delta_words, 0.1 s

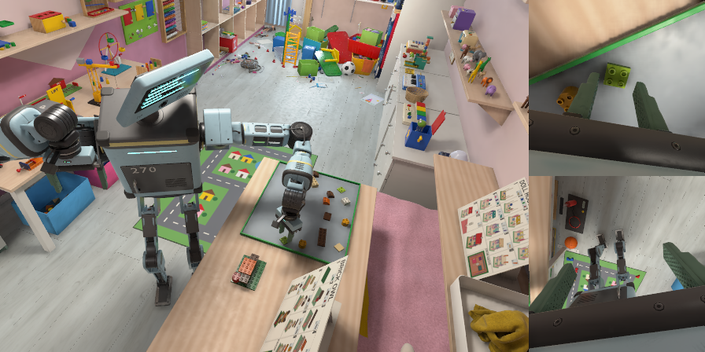R -467 656 674, 0 100 0, -98 0 -19, 110. L 167 1037 845, -1 100 0, -56 -1 83, 44. Base. Camera 1081, 5 65 76, 100 -8 0

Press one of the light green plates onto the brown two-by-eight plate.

R right 0 L down 18 tipaway 0 close 1 B500500500
